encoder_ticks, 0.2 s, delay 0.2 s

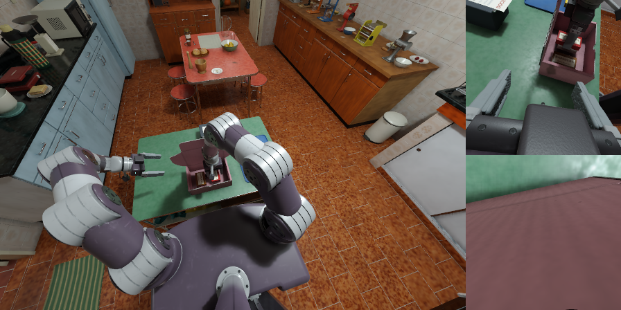R joints -24 44 40 76 1 20 25, 423 -22 44, 0 0 -100, -2 -100 0, 65. L joints 30 44 41 61 -128 -73 33, 476 236 170, 10 -81 -57, -99 -13 1, 94. Torso joints 839. Base. Camera 11 -16 852, 52 -14 -84, -26 -96 0
1769,2547,2500,2914,2059,2280,2330,65,2390,2551,2515,2739,593,1220,2429,94,839,0,0,2048

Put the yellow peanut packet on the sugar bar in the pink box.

1770,2512,2499,2937,2058,2291,2330,65,2390,2550,2515,2739,592,1220,2429,94,839,0,0,2048
